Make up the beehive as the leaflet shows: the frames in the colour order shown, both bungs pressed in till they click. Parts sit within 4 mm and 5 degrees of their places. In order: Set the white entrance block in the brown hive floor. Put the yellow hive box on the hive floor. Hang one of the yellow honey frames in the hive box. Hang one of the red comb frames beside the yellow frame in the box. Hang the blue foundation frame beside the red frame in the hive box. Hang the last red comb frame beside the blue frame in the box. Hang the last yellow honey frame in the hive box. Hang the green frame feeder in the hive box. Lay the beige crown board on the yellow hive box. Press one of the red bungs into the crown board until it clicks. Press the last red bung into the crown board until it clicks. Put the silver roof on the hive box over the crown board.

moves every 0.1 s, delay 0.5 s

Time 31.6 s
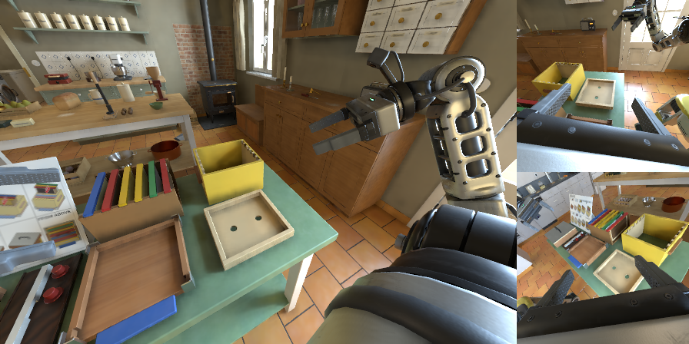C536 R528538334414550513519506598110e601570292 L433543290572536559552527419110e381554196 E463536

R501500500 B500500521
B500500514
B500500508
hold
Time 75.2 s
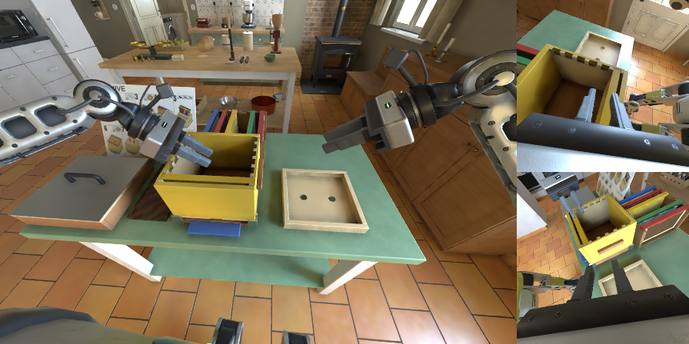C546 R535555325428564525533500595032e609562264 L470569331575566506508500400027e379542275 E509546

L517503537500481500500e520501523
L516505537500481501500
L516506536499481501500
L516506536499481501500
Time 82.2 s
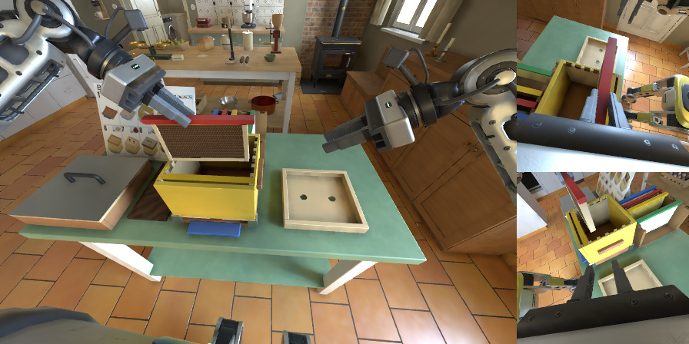C546 R535555325427564525532500595032e609562264 L463547333570571498497501400019e385542284 E509546

L499537501507500500500
L499542501511500501500
L499541500511500501500
L499535499509500501500
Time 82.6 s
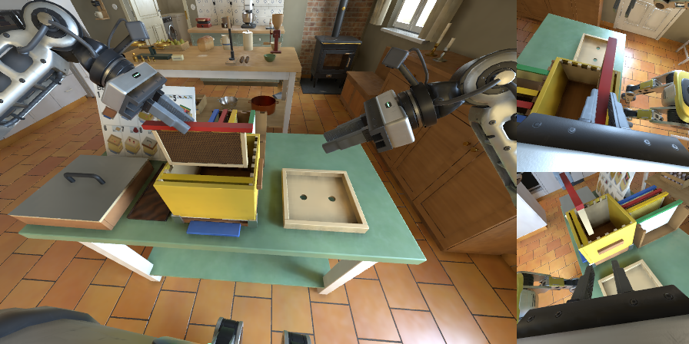C546 R535555325428564525532500595032e609562264 L462550332570571496494501400019e385543283 E509546

L499525499506500501500
L500517500
L500513500
L500510500
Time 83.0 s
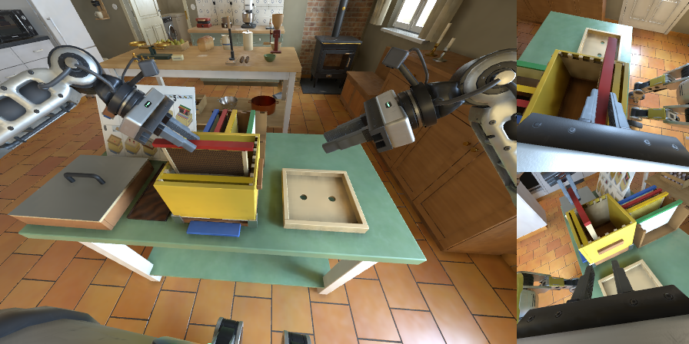C546 R535555325428564525532500595032e609562264 L462565333570572503494511401019e381545277 E509546

L501506500
L502503500
L502502500500500499500
L501502500500500497500
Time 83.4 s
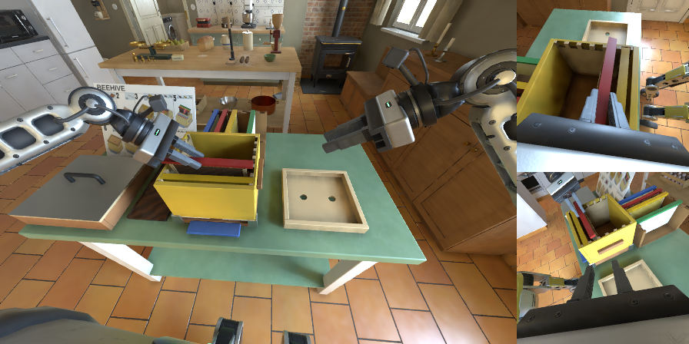C546 R535555325428564525532500595032e609562264 L462577333569572510493520402019e379546272 E509546

L500502500
L500501500
L499501498500500499500
L499501498499500499500
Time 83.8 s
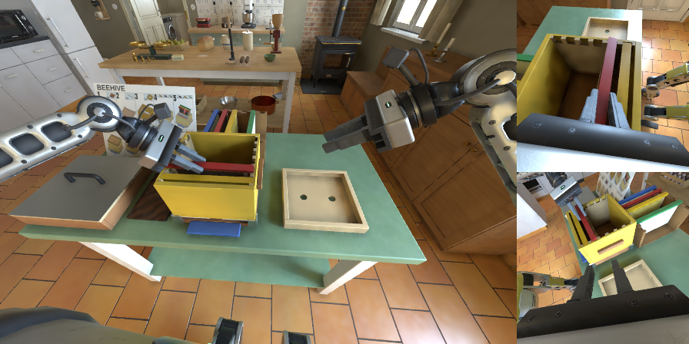C546 R535555325428564525533500595032e609562264 L463580333569572510494520402019e379547272 E509546

L500501498498500500500
L500502499495500500500
L500503499491500500500
L500504500489500501500
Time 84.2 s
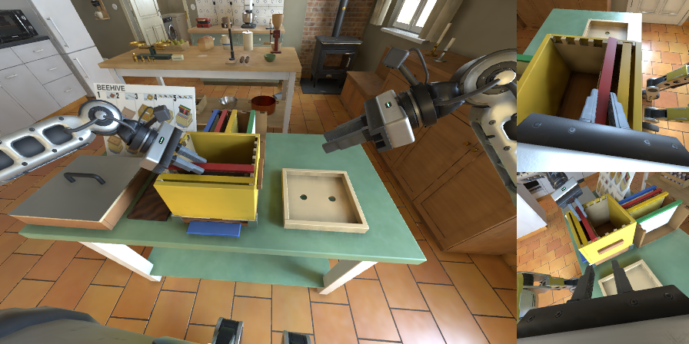C546 R535555325428564525532500595032e609562264 L463581333571570510494520402019e379547271 E509546

L500505500490500501500
L500504500492500500500
hold
L500500500499500500500
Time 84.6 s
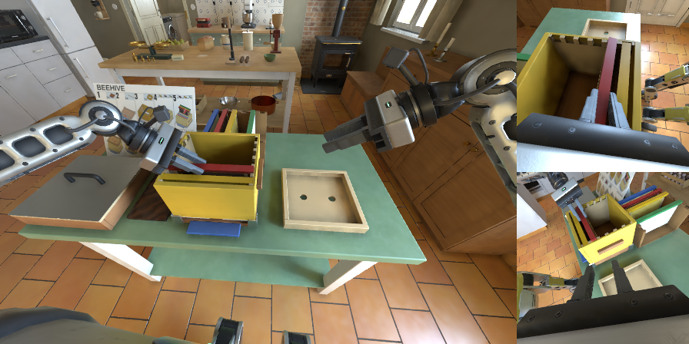C546 R535555325428564525533500595032e609562264 L462581332571570508494517402019e379548271 E509546

hold
hold
L500500501500500500510
L500500501500500500505
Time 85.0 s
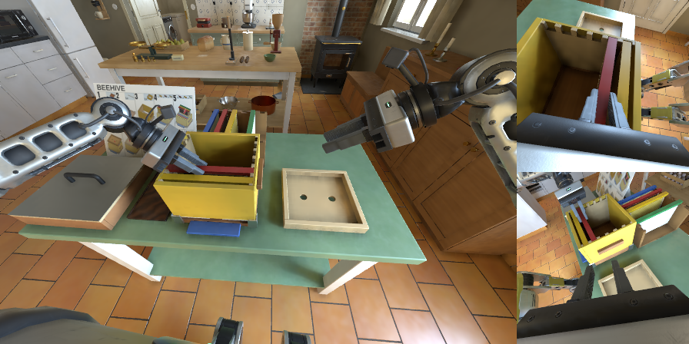C546 R535555325428564525533500595032e609562264 L462583332570571497494502400019e382551276 E509546

hold
hold
L500494500
L500482500e499493502
L500471504500497500500e499489504
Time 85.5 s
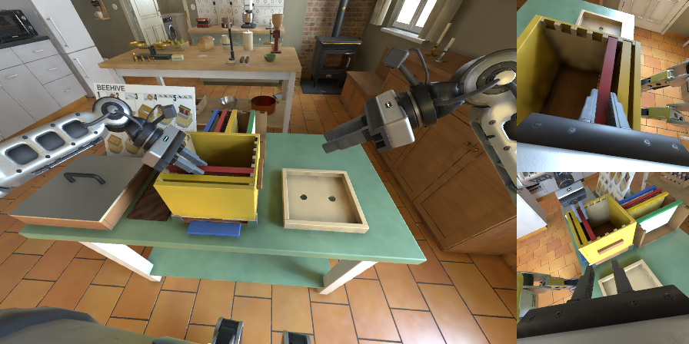C546 R535555325428564525533500595032e609562264 L462583333570571496494501400030e382551276 E509546

L500466512500493500500
L499470523501488500500
L497480533501483500500
L496490539501481500503
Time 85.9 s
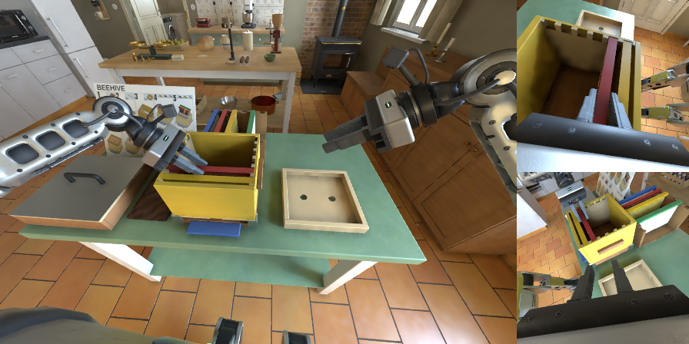C546 R535555325428564525533500595032e609562264 L462582333570571496494501400024e382551276 E509546

L495497542501481500500
L495502542501481500500
L494504541501481500500
L494506540501481500503
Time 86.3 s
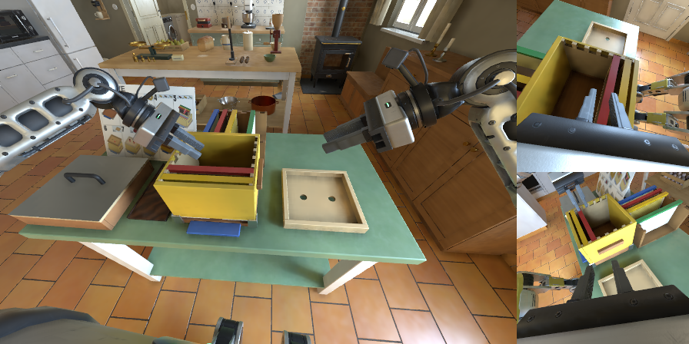C546 R535555325428564525532500595032e609562264 L462570338570571504504501400024e383547279 E509546

L493507540501481500500
L493509539501481499500
L493509538501480499500
L493510537501480500503
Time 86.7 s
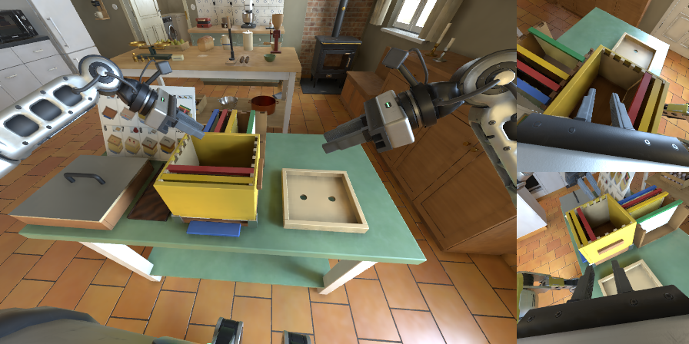C546 R535555325428564525533500595032e609562264 L460567356566571524532502405027e386548284 E509546

L493510537501481500500
L493511536501481499500
L493510536501480499500
L493511535501480500500
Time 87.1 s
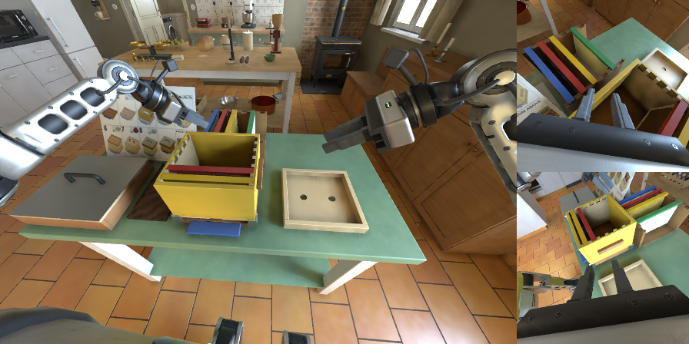C546 R535555325428564525533500595032e609562264 L457570373557571542557502418030e391549289 E509546

L493511534501481500500
L493512533501481499500
L493513532501481499500
L494514530501481499500
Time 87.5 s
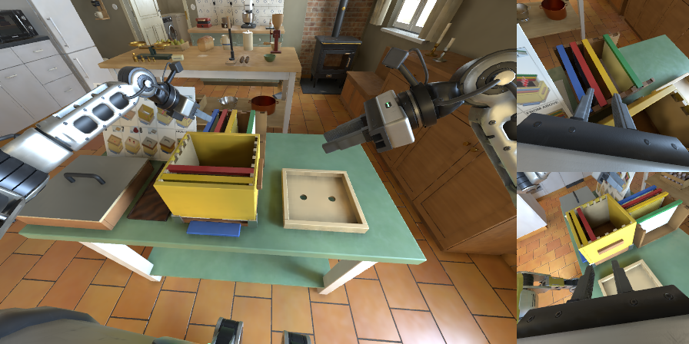C546 R535555325428564525533500595032e609562264 L454574389543570557579502438033e398551295 E509546

L494516527500481499500
L495517521500484499500
L497517511501490500500
L499513504501495500500
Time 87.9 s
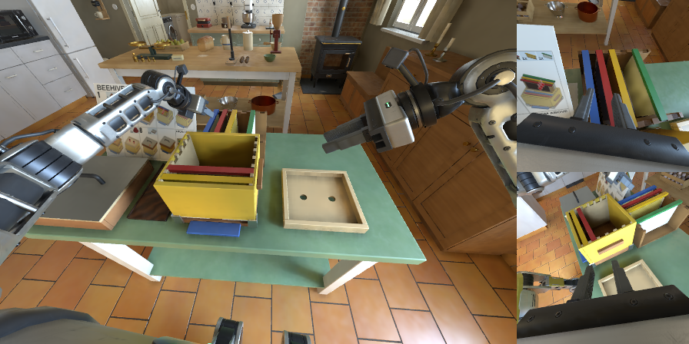C546 R535555325428564525533500595032e609562264 L451579404526569568593501463033e408552302 E509546

L499507501
hold
hold
L501506499
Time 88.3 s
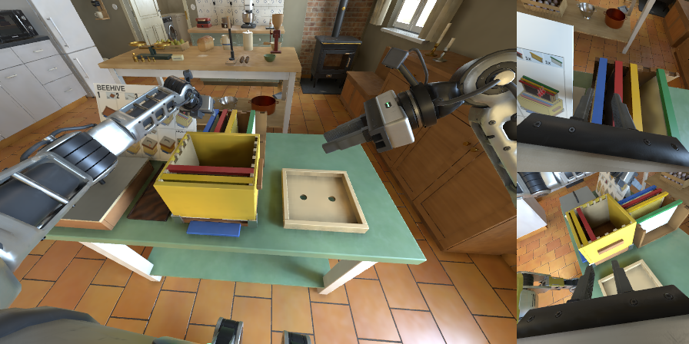C546 R535555325428564525533500595032e609562264 L449585416508569572599499489033e421552308 E509546

L501513498500500501500
L501517498
L501515500
L500509500
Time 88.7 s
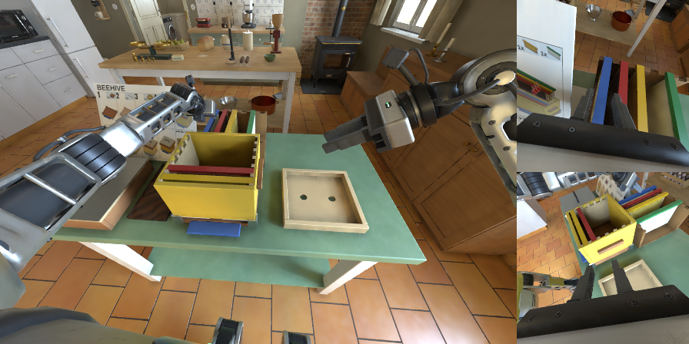C546 R535555325428564525533500595032e609562264 L449589417505568573600499493033e423553308 E509546

hold
hold
L500500500500500500467
hold
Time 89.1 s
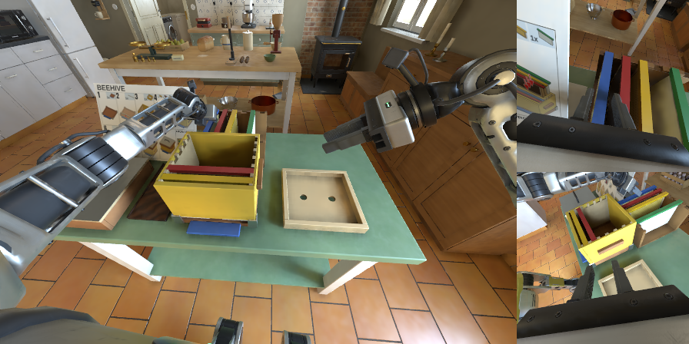C546 R535555325428564525533500595032e609562264 L449593416505568573600500493033e423555308 E509546

hold
hold
L500498500
L500488500
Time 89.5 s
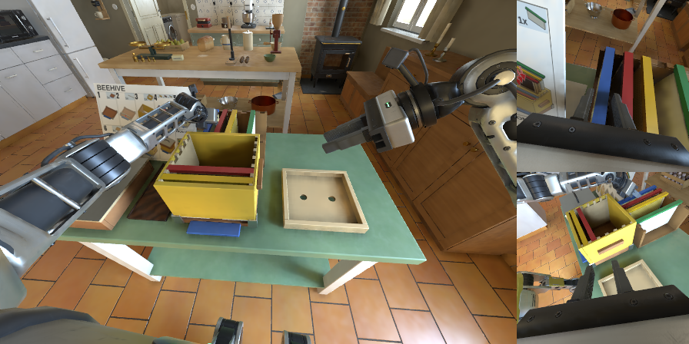C546 R535555325428564525532500595032e609562264 L449596416505568573600500493033e424556308 E509546

L500475501
L500462500
L500453500
L499449500
L500449500
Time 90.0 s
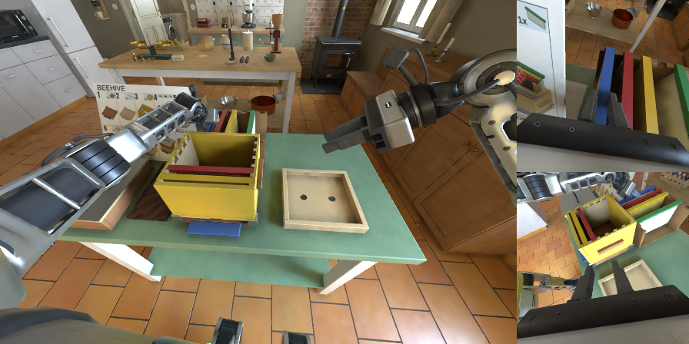C546 R535555325428564525533500595032e609562264 L449596416505568573600500493019e424556308 E509546

L501451500500502500500
L501455500500505500500
L503462495500511500500
L505470488500516500500
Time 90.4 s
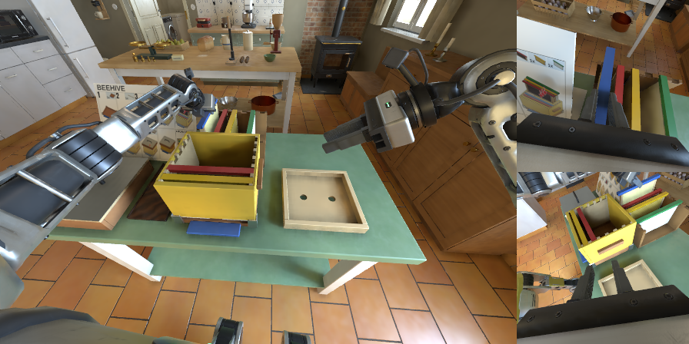C546 R535555325428564525532500595032e609562264 L449581416505568573600500493019e421550309 E509546

L506477480500517500500
L508482475500518499500
L509487471500518499500
L509491469500518500500
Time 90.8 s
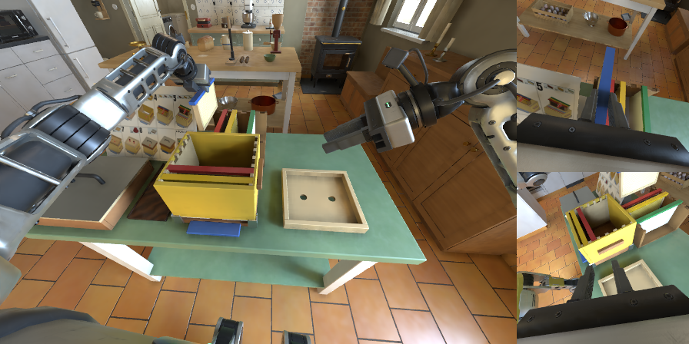C546 R535555325428564525532500595032e609562264 L449559416507568573599500490019e421540311 E509546

L509494468500518500500
L510496467500518500500
L510497467500519500500
L510497467499519500500
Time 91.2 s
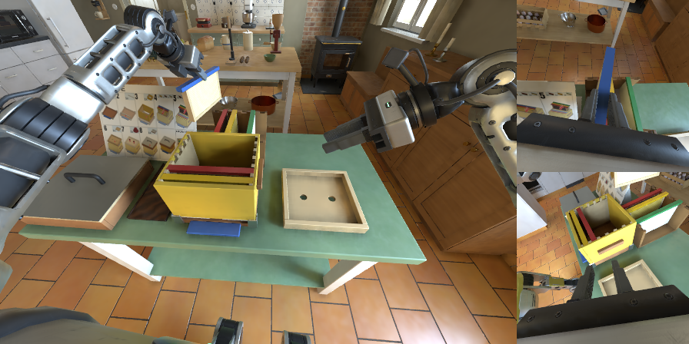C546 R535555325427564525532500595032e609562264 L452548408525568569594500465019e414538308 E509546

L509498466499518500500
L509499466500518500500
L509500466500518499500
L509500466499518499500
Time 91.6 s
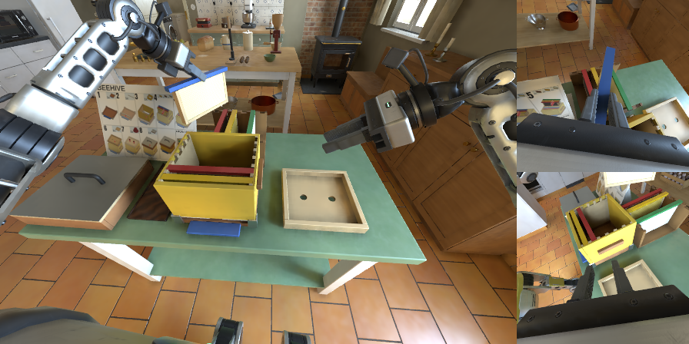C546 R535555325427564525532500595032e609562264 L456545394543568560581501442019e405540303 E509546

L509500466499518500500
L509501465500518500500
L508501465500518500500
L508501466499518500500
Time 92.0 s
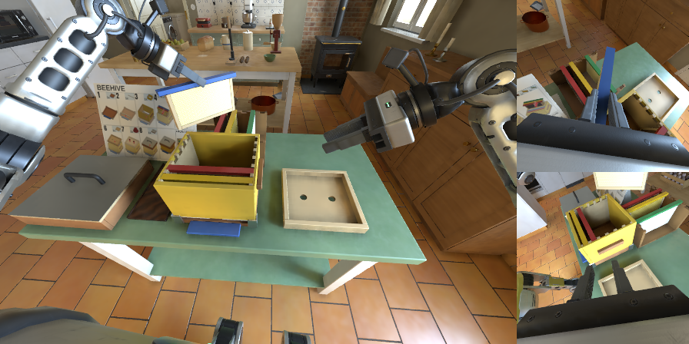C546 R535555325427564525532500595032e609562264 L460544380557568546562501421019e399542299 E509546

L509502466499518500500
L509504466500518500500
L507505468500518500500
L506507472500516500500
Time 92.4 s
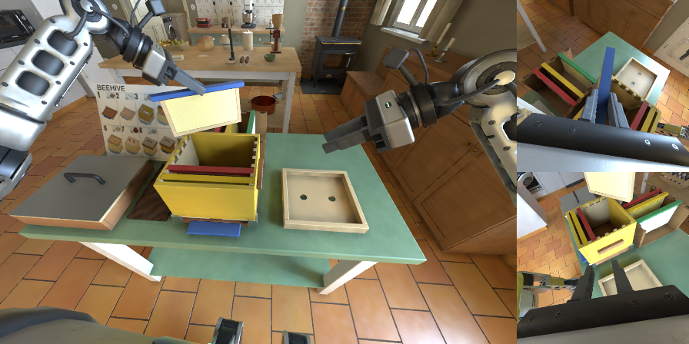C546 R535555325427564525532500595032e609562264 L463544367567568531541501409019e396544295 E509546

L505511482500511500500
L502512491499506500500
L500508497499503500500
hold
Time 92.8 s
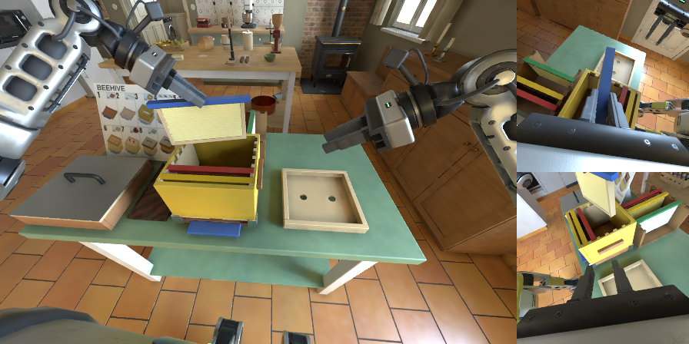C546 R535555325427564525532500595032e609562264 L467545349573568509512501401019e394545293 E509546

hold
hold
L500512500501500500500
L500526500503500500500
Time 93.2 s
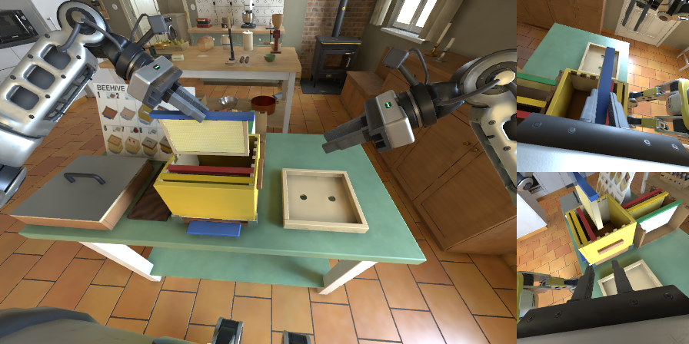C546 R535555325428564525532500595032e609562264 L469549341573568496494500400019e393548292 E509546

L499538500507500501500
L499543501511500501500
L499542500512500501500
L499536500510500501500
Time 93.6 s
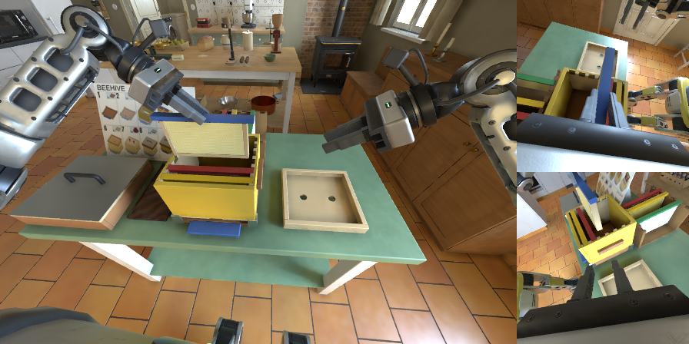C546 R535555325428564525533500595032e609562264 L469550341573568495493500400019e393548292 E509546

L499525500506500501500
L500517500
L500513500
L500511500
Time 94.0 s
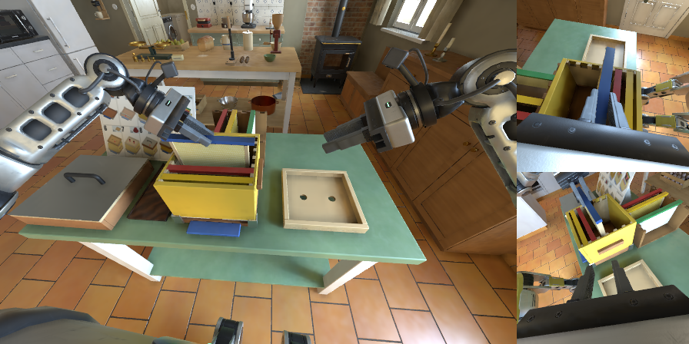C546 R535555325428564525532500595032e609562264 L469567341573569504493512401019e390553286 E509546

L501507500
L502503500
L502502500500500499500
L501502500500500498500
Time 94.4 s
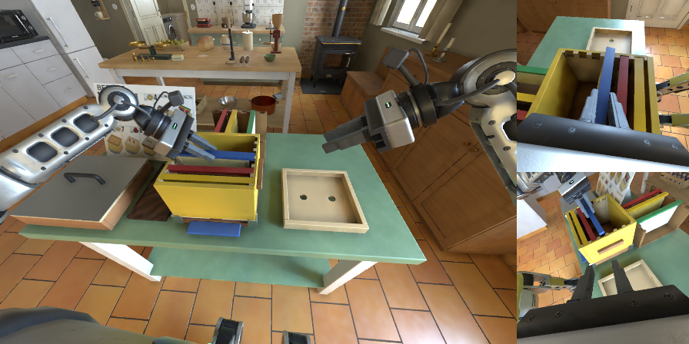C546 R535555325428564525532500595032e609562264 L469578341572569509493520402019e387556280 E509546

L501502500500500498500
L501501499500500498500
L500501498
L500500497
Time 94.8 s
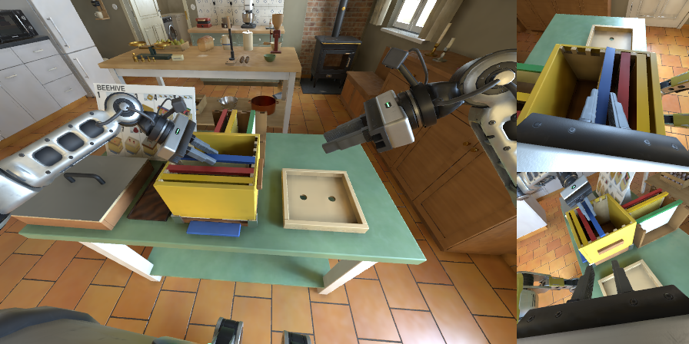C546 R535555325428564525533500595032e609562264 L469580341572569509493520402019e387557280 E509546

L500500498498500500500
L500501498495500501500
L500503499491500501500
L500505500488500501500
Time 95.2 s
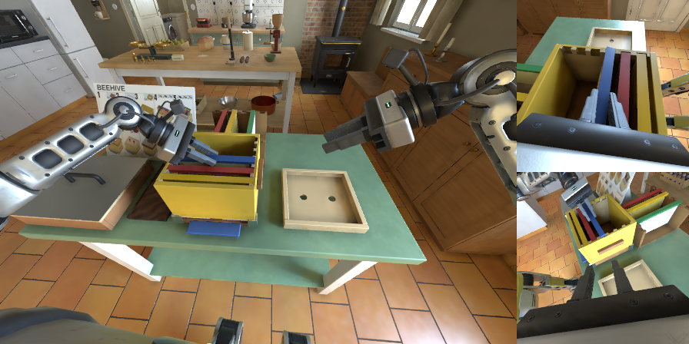C546 R535555325428564525532500595032e609562264 L469581341574567509494520402019e387558279 E509546

L500506500489500501500
L500504500492500501500
L500502500496500500500
hold
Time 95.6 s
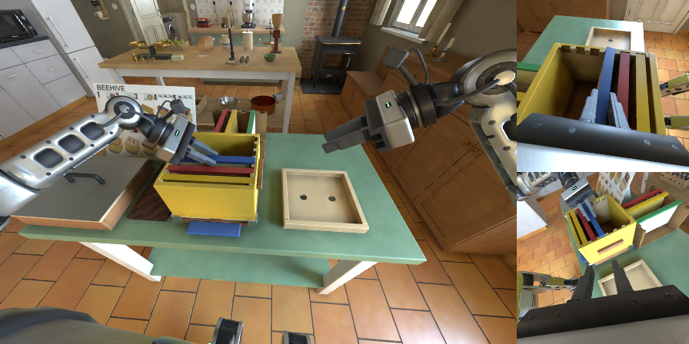C546 R535555325428564525533500595032e609562263 L469581341574567506494516401019e387558279 E509546

hold
hold
L500500500500500500510
L500500500500500500505
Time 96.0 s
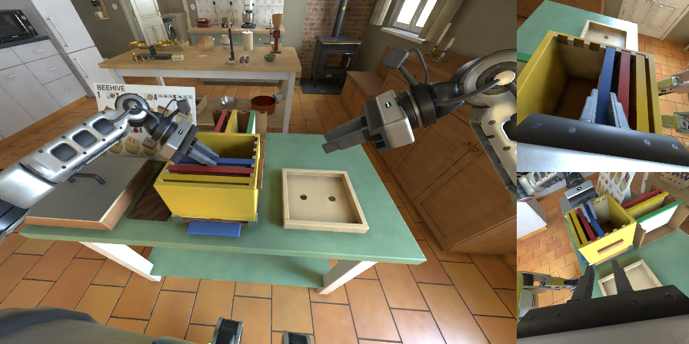C546 R535555325428564525533500595032e609562264 L469583341573568496494501400019e391559283 E509546

hold
hold
L500494500
L500482500
L499473504499497500500
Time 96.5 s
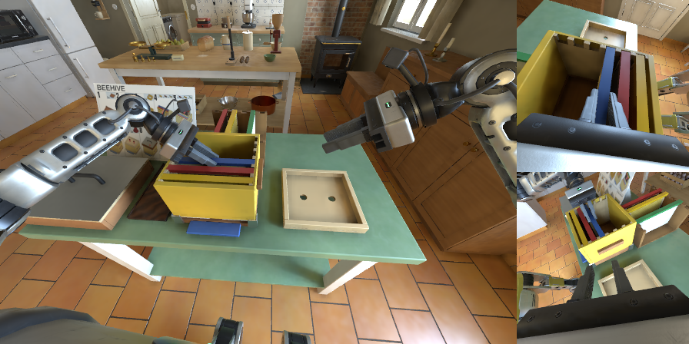C546 R535555325428564525533500595032e609562264 L469583341573568496493501400029e391559283 E509546

L497470510499492500500
L495475518499488500500
L495484527499484500500
L495492532499481500503
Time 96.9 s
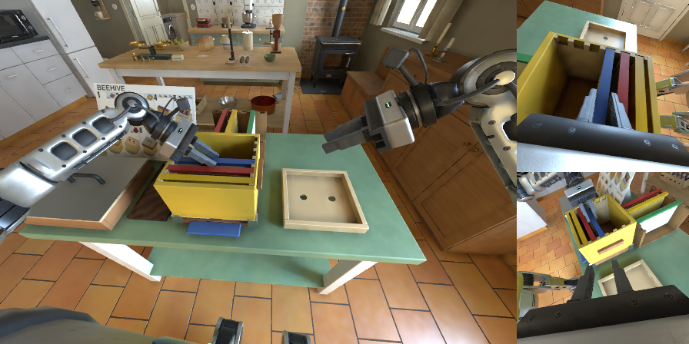C546 R535555325428564525533500595032e609562264 L469583341573568496493501400024e391559283 E509546

L495498535499481500500
L495502535499481500500
L495504535499481500500
L495505535500481500503
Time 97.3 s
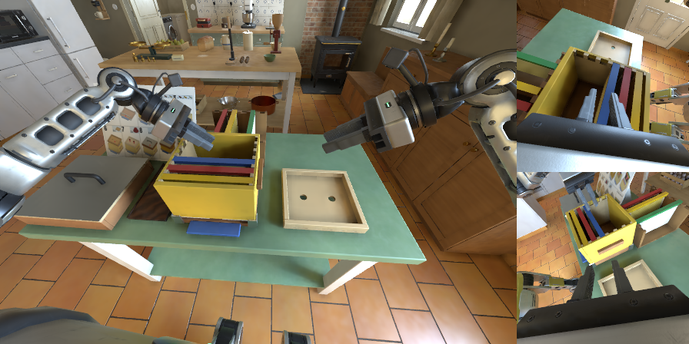C546 R535555325428564525533500595032e609562264 L468570347573568505507500400024e390555286 E509546

L496506534500481500500
L496507534500481500500
L496507534500481500500
L496508534500480501503
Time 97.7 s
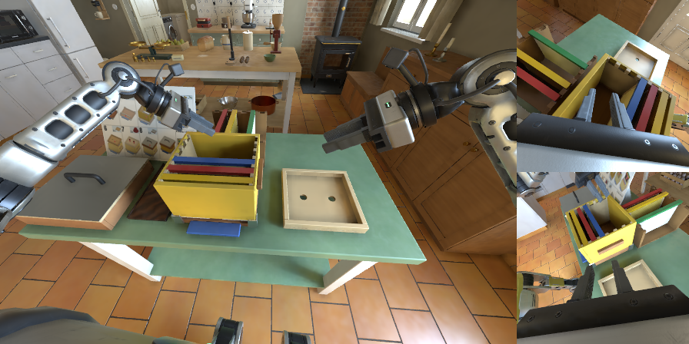C546 R535555325428564525533500595032e609562264 L466570362569568524535497407027e393554289 E509546

L496508534501480501500
L497508533501481500500
L496508532501481500500
L496509532501481501500
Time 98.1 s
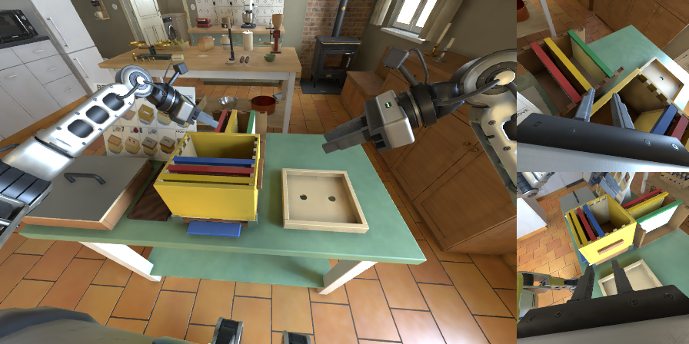C546 R535555325428564525533500595032e609562264 L464572375561568540557497418030e397555293 E509546

L497510532500481501500
L497510531501481501500
L496511530501480501500
L496513529501480501500
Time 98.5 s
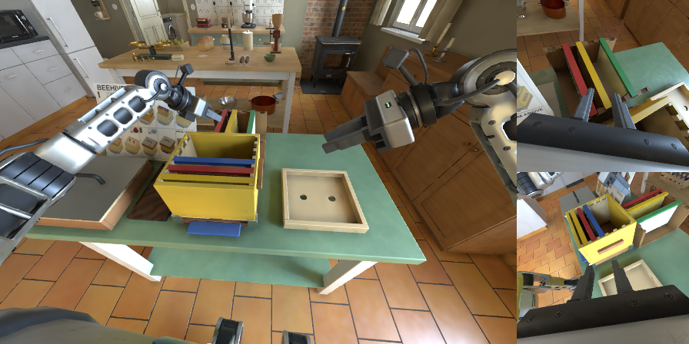C546 R535555325428564525533500595032e609562264 L462576392545568558581497441033e403555298 E509546

L497515527501481501500
L498516520501485501500
L498517510501490500500
L498513503501495500500
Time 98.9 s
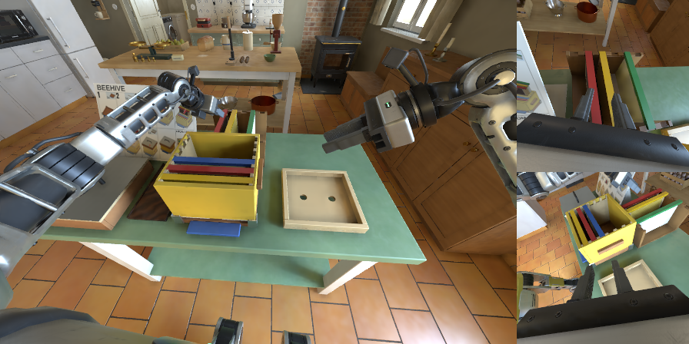C546 R535555325428564525533500595032e609562264 L461580406526568568594498466033e413555304 E509546

L499507501
hold
hold
hold
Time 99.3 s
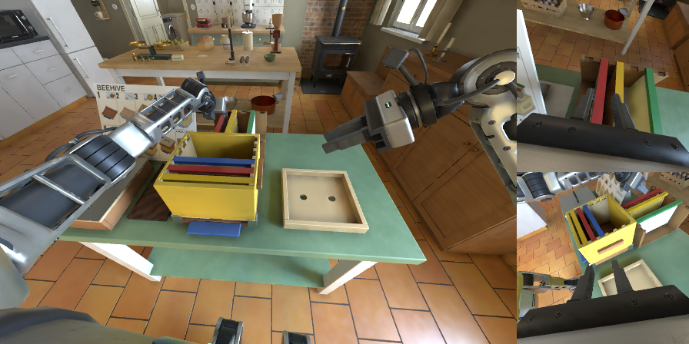C546 R535555325428564525533500595032e608562264 L460586416507568573600499491033e426554309 E509546

L500506499
L501512499500499501500
L501516499
L501515499
L500510500
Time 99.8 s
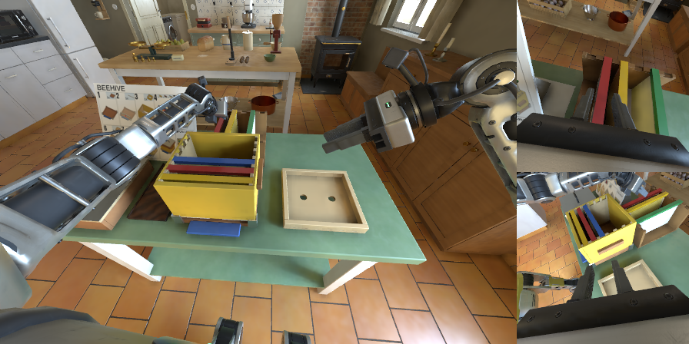C546 R535555325428564525533500595032e609562264 L459589416505567574600499493033e428555309 E509546

hold
hold
L500500500500500500467
hold
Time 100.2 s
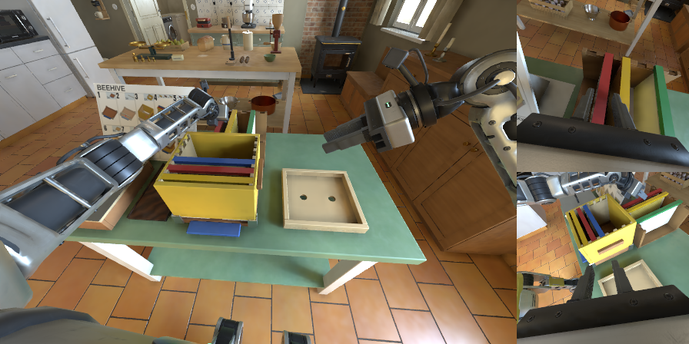C546 R535555325428564525533500595032e609562264 L460593416504567574600500494033e429557309 E509546

hold
hold
L500498500
L500487500
